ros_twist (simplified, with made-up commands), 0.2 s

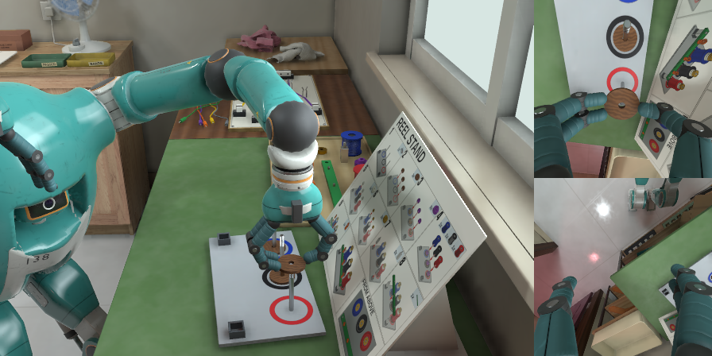R 379 -223 280, 0 0 -100, 0 100 0, 126, tips 0 -75 146, 12 74 147, -12 74 147. L 648 70 104, 0 0 -100, 75 66 0, 37, tips 0 27 130, 12 -27 131, -12 -27 131. Base. Camera 1009 -551 628, -49 74 -46, 84 54 -2

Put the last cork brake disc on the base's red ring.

right_twist: {linear: {x: 0.000, y: 0.000, z: 0.000}, angular: {x: 0.00, y: 0.00, z: 0.00}}
right_gripper: {position: 0.126}
right_thumb: {thumb_x: 0.000, thumb_y: 0.000, thumb_z: 0.000}
right_index: {index_x: 0.000, index_y: 0.000, index_z: 0.000}
right_middle: {middle_x: 0.000, middle_y: 0.000, middle_z: 0.000}
left_twist: {linear: {x: 0.000, y: 0.000, z: -0.018}, angular: {x: 0.00, y: 0.00, z: 0.00}}
left_gripper: {position: 0.023}
left_thumb: {thumb_x: 0.000, thumb_y: 0.000, thumb_z: 0.000}
left_index: {index_x: 0.000, index_y: 0.000, index_z: 0.000}
left_middle: {middle_x: 0.000, middle_y: 0.000, middle_z: 0.000}
cmd_vel: {linear: {x: 0.000, y: 0.000}, angular: {z: 0.00}}
